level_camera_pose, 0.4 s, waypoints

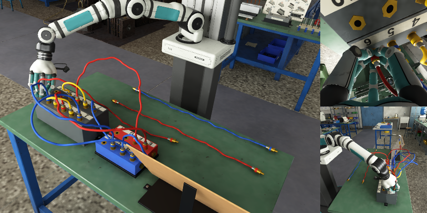R -475 667 1010, -10 90 -42, -28 -42 -86, 13, tips 0 -12 146, 13 -4 146, 10 13 146, -9 12 147, -12 -3 146. Base. Camera 798, 4 57 82, 100 -6 0
R381667502490590458472458414013t500500500i500500500m500500500r500500500l500500500 B500500500

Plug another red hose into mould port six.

R381667502490590459472457414027t500528478i461512465m476468467r524467465l536511466 B500501500
